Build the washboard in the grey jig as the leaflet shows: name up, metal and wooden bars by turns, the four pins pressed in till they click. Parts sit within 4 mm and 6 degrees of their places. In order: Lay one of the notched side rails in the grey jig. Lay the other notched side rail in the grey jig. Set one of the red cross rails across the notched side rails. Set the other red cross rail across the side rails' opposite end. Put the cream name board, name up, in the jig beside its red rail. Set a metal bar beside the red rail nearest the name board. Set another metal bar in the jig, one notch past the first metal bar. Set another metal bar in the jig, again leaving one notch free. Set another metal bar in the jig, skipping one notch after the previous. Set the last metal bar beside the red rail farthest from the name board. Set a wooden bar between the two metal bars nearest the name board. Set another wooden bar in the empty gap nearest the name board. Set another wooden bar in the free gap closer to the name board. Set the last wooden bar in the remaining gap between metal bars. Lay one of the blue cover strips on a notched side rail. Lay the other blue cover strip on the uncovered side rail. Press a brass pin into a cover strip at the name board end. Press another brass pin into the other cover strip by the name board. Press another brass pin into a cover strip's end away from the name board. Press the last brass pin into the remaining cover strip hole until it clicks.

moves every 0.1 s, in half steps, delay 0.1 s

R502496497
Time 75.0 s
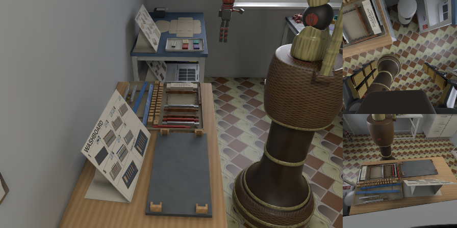C536 R582668667501600499529500596132e627518618

B502501500
B508505500
B516509500
B523514500
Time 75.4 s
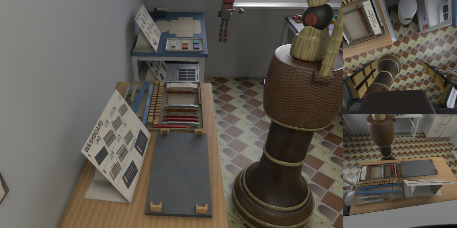C536 R580668667500600499530501596132e626518617

B529517500
B533520500
B535521500
B536521500
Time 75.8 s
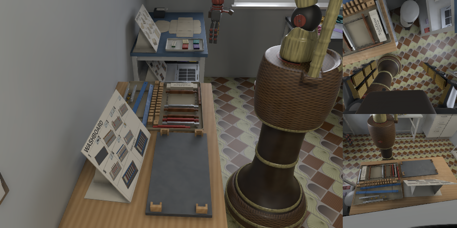C536 R564669663501600499529500596132e612518614

B534520500
B530518500
B525515500
B519511500
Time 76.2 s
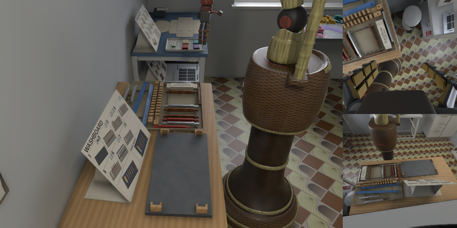C536 R549668659501600499529500596132e597518610

B511506500
hold
hold
hold
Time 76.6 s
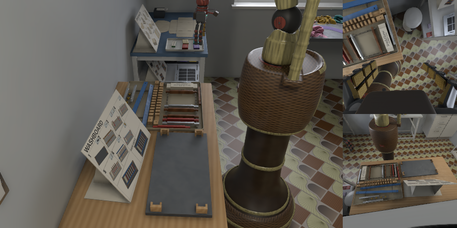C536 R545668658501600500529500596132e591517609

hold
hold
hold
hold
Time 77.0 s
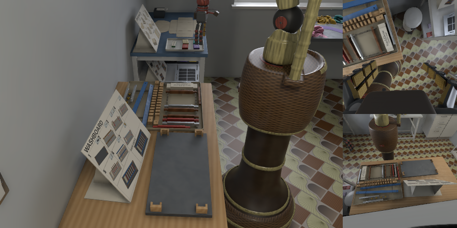C536 R545668658501600499529501596132e591518609

hold
hold
R502504497e493512503
R499520497e493528503
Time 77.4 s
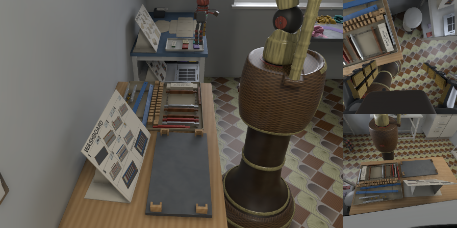C536 R545668658501600499529500596132e591518609

R499538497e492544504
R502548497e491550506
R502546497e493548507
R502540497e494546506
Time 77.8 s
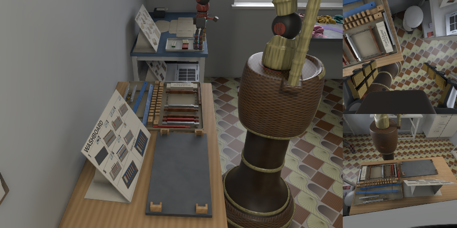C536 R545678658501600499529501596132e590525610

R502538497e495544504
R502536497e496544502
R501530498e498542499
R501516498e499532497
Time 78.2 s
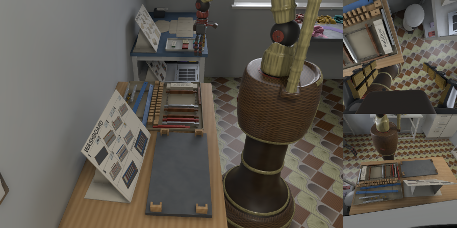C536 R545686658501600499529501596132e590534610

hold
hold
hold
hold
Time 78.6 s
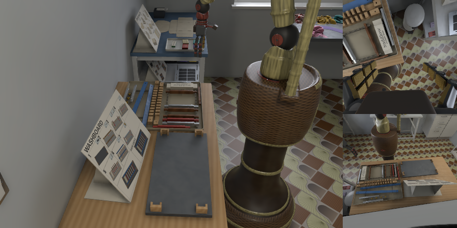C536 R545688658501600499529500596132e591537609

hold
R480498494502500501460
R458498491503498502460
R434498487506496506460
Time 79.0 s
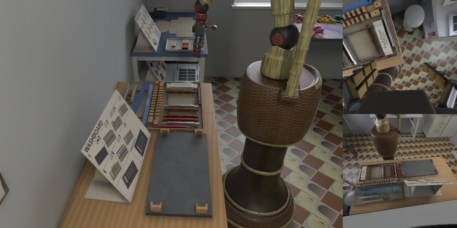C536 R542688658500600500529500596132e590538609

R417498483509496511500
R399496482515494520500
R385494481520490528460
R376494480524488533460
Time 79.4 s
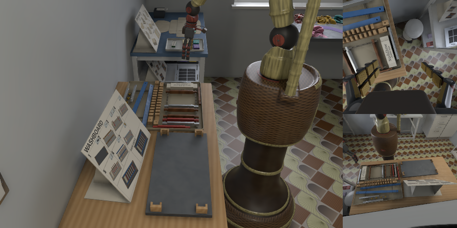C536 R523688655491599508526494596121e584539606

R371494481526486537460
R371506481525484538460
R383518484523486537460
R423520492514490526460
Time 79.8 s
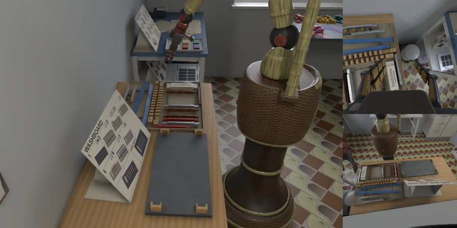C536 R495690651465591523519483597085e576543601

R466516494504494515460
R487514491496496509460
R493516493493494507460
R489516495491494506460
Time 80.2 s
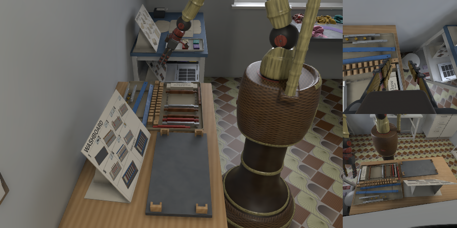C536 R487694650456586525518481597048e570547602

R489522495491494506460
R491524496494494506465
R492514497497496505500
R493512496495496504500
